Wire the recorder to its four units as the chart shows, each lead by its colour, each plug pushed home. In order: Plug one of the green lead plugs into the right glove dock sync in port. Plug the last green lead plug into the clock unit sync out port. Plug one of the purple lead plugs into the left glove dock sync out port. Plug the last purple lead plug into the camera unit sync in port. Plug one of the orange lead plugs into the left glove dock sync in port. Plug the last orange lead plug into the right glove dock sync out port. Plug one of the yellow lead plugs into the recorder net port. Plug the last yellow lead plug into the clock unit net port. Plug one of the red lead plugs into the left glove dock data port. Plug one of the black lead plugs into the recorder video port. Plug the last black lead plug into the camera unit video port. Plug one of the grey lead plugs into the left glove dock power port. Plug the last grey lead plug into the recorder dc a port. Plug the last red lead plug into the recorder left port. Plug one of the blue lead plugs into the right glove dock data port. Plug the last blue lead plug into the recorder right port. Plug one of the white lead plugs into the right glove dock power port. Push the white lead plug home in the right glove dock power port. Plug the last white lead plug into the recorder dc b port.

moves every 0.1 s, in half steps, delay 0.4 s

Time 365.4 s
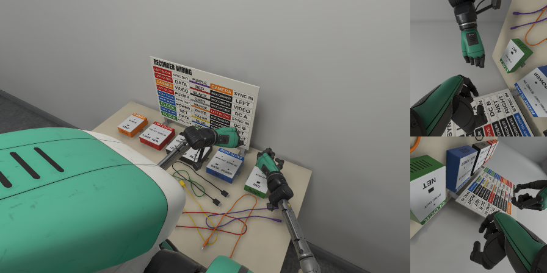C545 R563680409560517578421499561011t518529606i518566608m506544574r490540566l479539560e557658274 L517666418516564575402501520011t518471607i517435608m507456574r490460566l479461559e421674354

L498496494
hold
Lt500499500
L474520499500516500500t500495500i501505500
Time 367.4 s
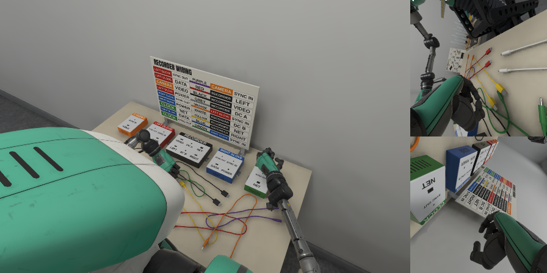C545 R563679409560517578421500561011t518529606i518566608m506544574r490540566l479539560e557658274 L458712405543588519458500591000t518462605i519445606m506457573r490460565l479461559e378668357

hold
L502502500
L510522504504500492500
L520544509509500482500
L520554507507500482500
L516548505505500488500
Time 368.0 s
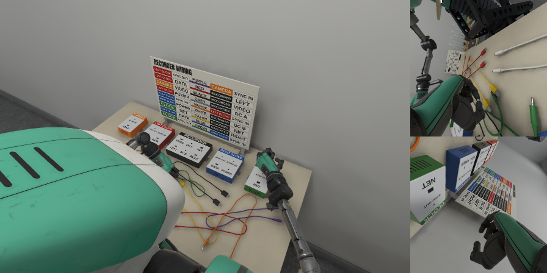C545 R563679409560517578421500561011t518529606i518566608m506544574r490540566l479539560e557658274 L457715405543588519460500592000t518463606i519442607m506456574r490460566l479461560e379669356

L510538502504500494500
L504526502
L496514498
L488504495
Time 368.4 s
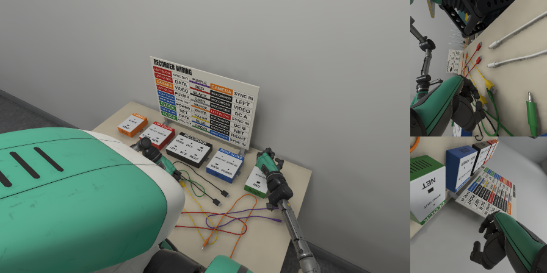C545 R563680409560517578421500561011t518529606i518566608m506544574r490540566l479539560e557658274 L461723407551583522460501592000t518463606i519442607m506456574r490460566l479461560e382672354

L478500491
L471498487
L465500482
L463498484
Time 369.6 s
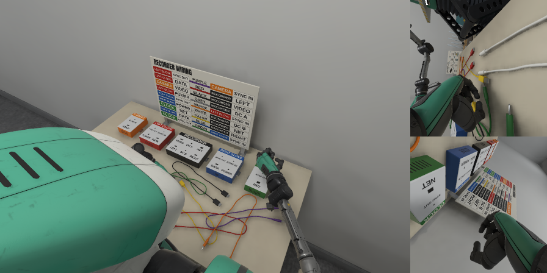C545 R563680409560517578421500561011t518529606i518566608m506544574r490540566l479539560e557658274 L453722403549584522460500592000t518463606i519442607m506456574r490460566l479461560e375670352

L492470496493500514500
hold
hold
hold
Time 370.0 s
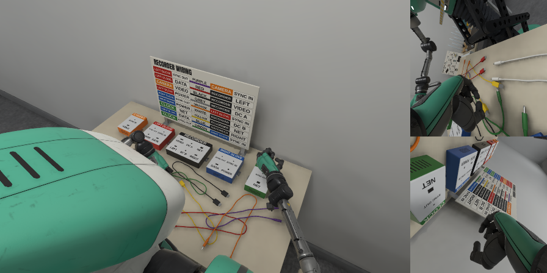C545 R563679409560517578421500561011t518529606i518566608m506544574r490540566l479539560e557658274 L449708402535592516459500591000t518463606i519442607m506456574r490460566l479461560e373665357

L500498504493480512500t500504500i499497500
L502496510485460523500t500509502i499492500
L503494512481452529500
L503496512479450529500t500505500i499495500
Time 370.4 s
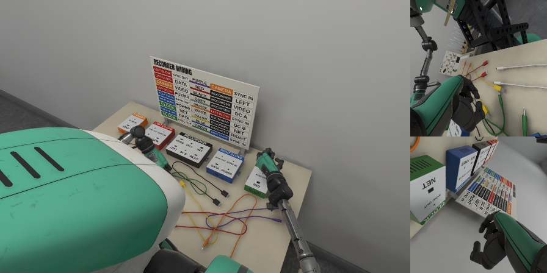C545 R563680409560517578421500561011t518529606i518566608m506544574r490540566l479539560e557658274 L448706401531594514459500591000t518463606i519442607m506456574r490460566l479461560e373664358

L501496512475450527500
L499498512473450523500
L501498512471450521500
L501500512469450519500
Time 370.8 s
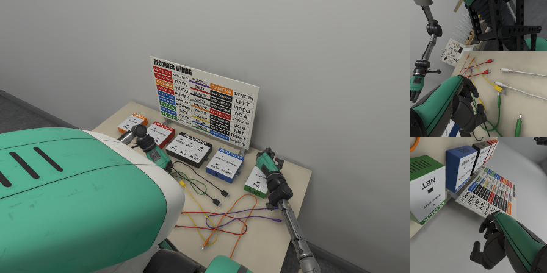C545 R563679409560517578421500561011t518529606i518566608m506544574r490540566l479539560e557658274 L448705403512599510437500578010t518471608i518435607m506456574r490460566l479461560e375664360

L501502512467450517500
L499508512467452513500
L499520512468452509500
L499538512466452507500
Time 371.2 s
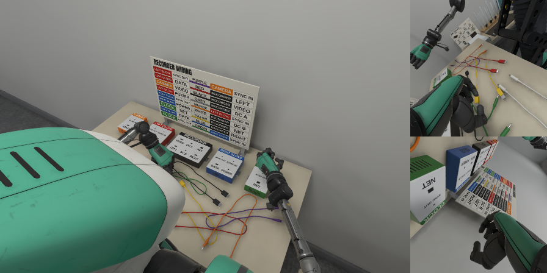C545 R563679409560517578421500561011t518529606i518566608m506544574r490540566l479539560e557658274 L448705405495599491414500551011t518472606i517434608m506456574r490460566l479461560e379665362

L500560510470458505500
L500572508476466503500
L500552502486480501500
L500520500496492500500
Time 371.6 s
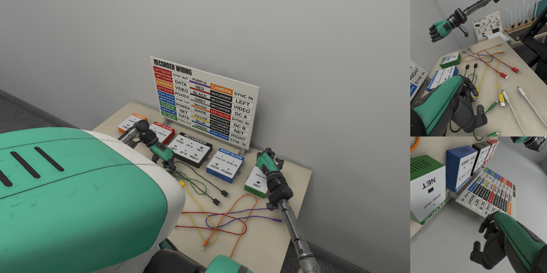C545 R563680409560517578421500561011t518529606i518566608m506544574r490540566l479539560e557658274 L448708407494594465402501518011t518472606i517434608m506456574r490460566l479461560e382666362

hold
hold
L499520480
L498540464500498500500
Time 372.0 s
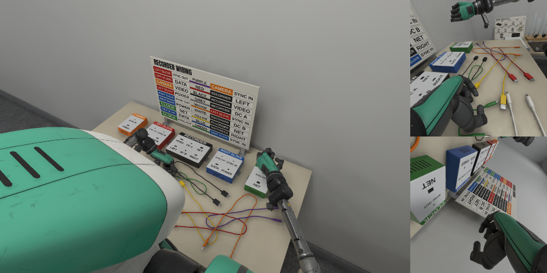C545 R563680409560517578421500561011t518529606i518566608m506544574r490540566l479539560e557658274 L448719407500587451400500498011t518472606i517434608m506456574r490460566l479461560e385668361

L498544460
L499534472
L499526486
L500520496
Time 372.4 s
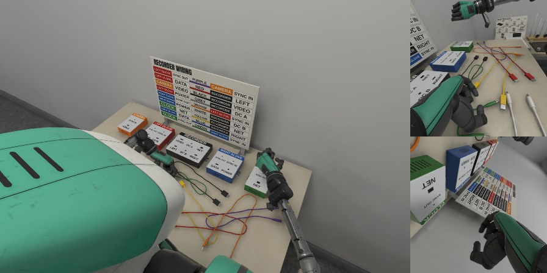C545 R563679409560517578421500561011t518529606i518566608m506544574r490540566l479539560e557658274 L448720406501587452400500498011t518472606i517434608m506456574r490460566l479461560e384669360

L500512500
hold
hold
Lt499495500i500504500
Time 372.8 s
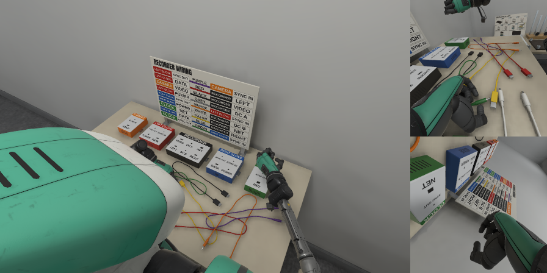C545 R563679409560517578421500561011t518529606i518566608m506544574r490540566l479539560e557658274 L447728400501587451400500497011t518472606i517434608m506456574r490460566l479461560e383671355

hold
Li500504500
Li500504501
Li500504501
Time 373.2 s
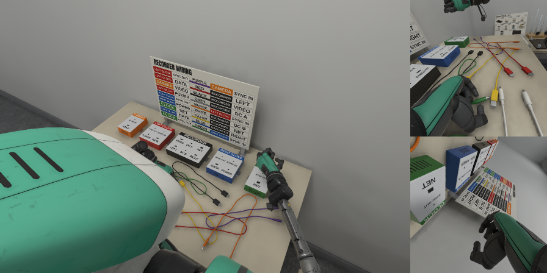C545 R563679409560517578421500561011t518529606i518566608m506544574r490540566l479539560e557658274 L447729400502587451400500497011t518471606i518435607m506456574r490460566l479461560e383671355

Lt499499501i500504501
L498500498500500500500t500498500i501505500
L498494498t500497500i501505500
L498486498t500497500i501505500
L500476500t500501500i500501499
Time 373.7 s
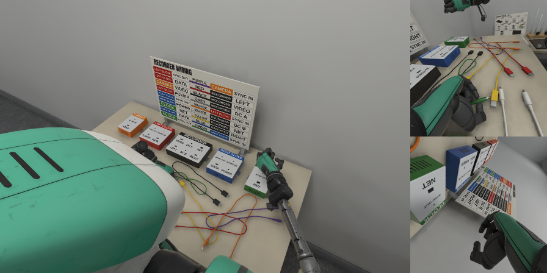C545 R563679409560517578421500561011t518529606i518566608m506544574r490540566l479539560e557658274 L448729400502587451400500497003t518467606i518441608m506456574r490460566l479461560e383671355

L500470500t500499499i500503498m500500499r500500499l500500499
L500466500t501496497i501505496m500500497r500500497l500500497
L500472500t501494496l501500497
Li501505497m500500497r500500497
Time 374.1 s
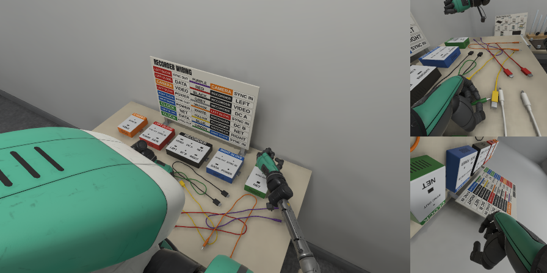C545 R563680409560517578421500561011t518529606i518566608m506544574r490540566l479539560e557658274 L447727400502587451400500497000t518465607i519445609m506456574r490460566l479461560e382671355

L500496500t500492497i501507497m500500497r500500497l501499498
Lm500500497l500500498
Lm500500497r500500497l500500498
Li501507496m500500497r500500497l500500498
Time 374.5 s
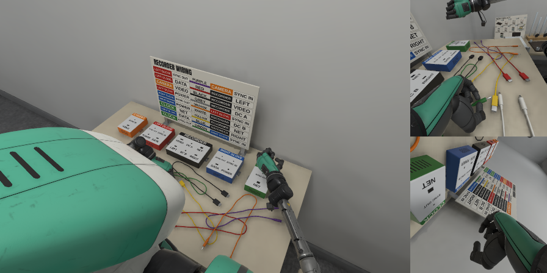C545 R563679409560517578421500561011t518529606i518566608m506544574r490540566l479539560e557658274 L447721400502588452400500497000t518465606i519445608m506456572r490460564l479461557e381670355

hold
L504478502508502500500t501489494i502510494m500500497r500499497l500499498
L510440506520508501500i502510493m500500497l500499498e486494497
L515408513534512501500t501488493i501512493
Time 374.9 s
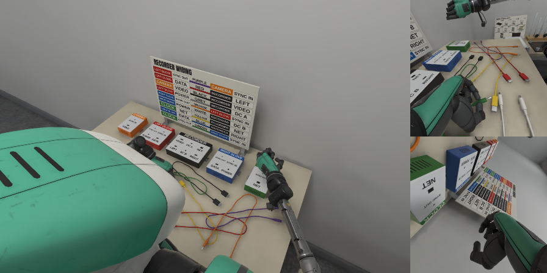C545 R563680409560517578421500561011t518529606i518566608m506544574r490540566l479539560e557658274 L447721400502587451400500497000t518465607i519445609m506456568r490460560l479460554e381670355

L521396517540514500500m500499498r499499499l500499498
L527396519544516498500
L531398523546518496500t501491496i499508495r500499499
L533400525548520496500r500498499
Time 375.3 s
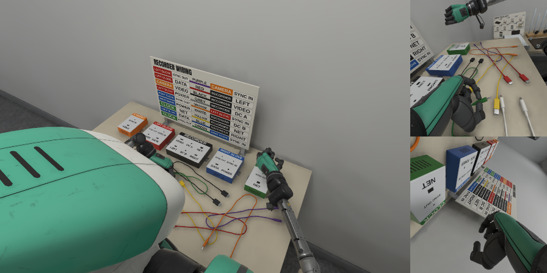C545 R563679409560517578421500561011t518529606i518566608m506544574r490540566l479539560e557658274 L449711402499593463400500501000t518464607i522445609m506456564r490459557l478459552e378669355

L535402526548520494500
L535404526550520492500t502491496i500509495
L535404528551520488500
L535404528551520486500
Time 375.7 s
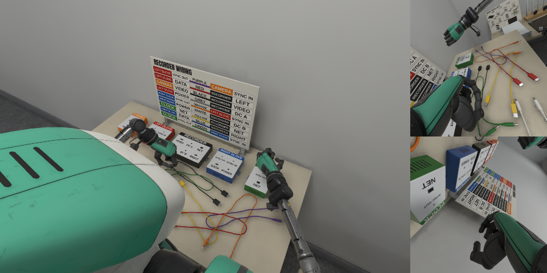C545 R563679409560517578421500561011t518529606i518566608m506544574r490540566l479539560e557658274 L454693407499600491401500512000t517460604i521450606m506455563r490458556l478458551e376666358

L533404523551520484500t502490495i501509494e511490517
L529404521553518482500
L525402519553516480500
L521404517555514480500
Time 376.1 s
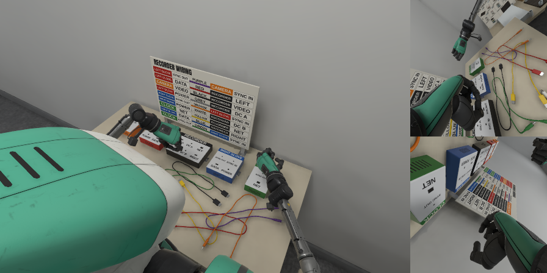C545 R563679409560517578421500561011t518529606i518566608m506544574r490540566l479539560e557658274 L462673413507596526404500526000t517460605i520450607m506455563r490457556l478458551e377662364

L517404513555514476500
L514406509555512474500
L508406506555512474500e495514484
L506410506555510474500
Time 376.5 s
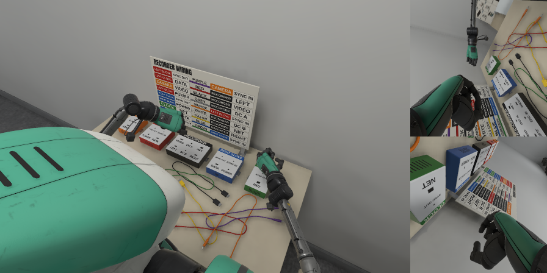C545 R563680409560517578421500561011t518529606i518566608m506544574r490540566l479539560e557658274 L469650420526575560408500539000t516459605i520450607m506455563r490457556l478458551e378659367

L506412504553508472500
L506418502541506478500
L502424500523504487500
L500432502
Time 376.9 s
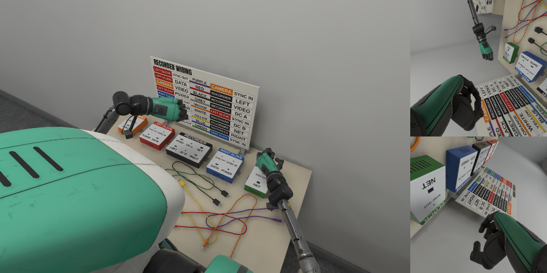C545 R563679409560517578421500561011t518529606i518566608m506544574r490540566l479539560e557658274 L472632422541546579411500546000t516459605i520450607m506455563r490457556l478458551e377660366

L500438502
L500442500e518470537
L500444498e521472535
L500446498e519470533
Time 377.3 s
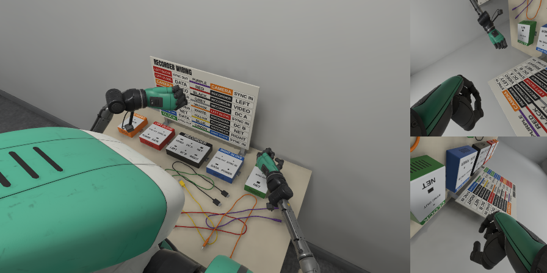C545 R563679409560517578421500561011t518529606i518566608m506544574r490540566l479539560e557658274 L473613422548520585413500549000t516459605i520450607m506455563r490457556l478458551e379659367

L500446500e515466531
L500444498e515464529
L500442498e517462529
L498436498e521456531
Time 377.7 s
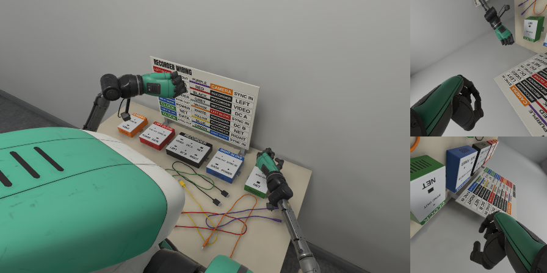C545 R563680409560517578421500561011t518529606i518566608m506544574r490540566l479539560e557658274 L473601422548521585413500549000t516459605i520450607m506455563r490457556l478458551e382653375

L500430500
L500418500
L500408498
L498404496
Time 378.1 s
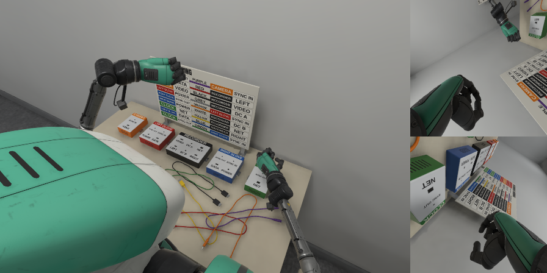C545 R563679409560517578421500561011t518529606i518566608m506544574r490540566l479539560e557658274 L473591422548521585413500549000t516459605i520450607m506455563r490457556l478458551e385647379

L500410498
L500428498
L500448498
L498468500
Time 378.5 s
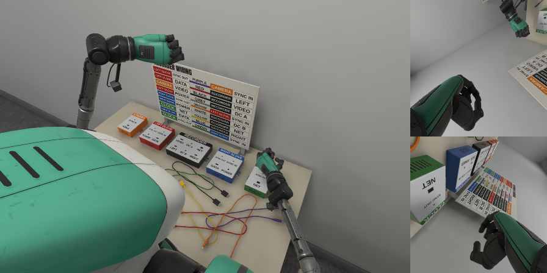C545 R563680409560517578421500561011t518529606i518566608m506544574r490540566l479539560e557658274 L473572423548521585413500549000t516459605i520450607m506455563r490457556l478458551e392631388

hold
L500496500
hold
hold
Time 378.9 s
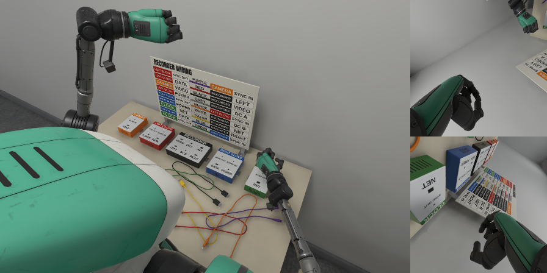C545 R563680409560517578421500561011t518529606i518566608m506544574r490540566l479539560e557658274 L473561422548521585413500549000t516459605i520450607m506455563r490457556l478458551e395623390

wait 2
Lt502495497i500503496m500500502r500501502l500501501
Lt502504501i499492499m500501507r500501504l501502505
Lt501510500i498485500m500501509r500503507l501502508
Lt501512502i498486501m500501505r500502508
Lt500509501m500500502r500501505
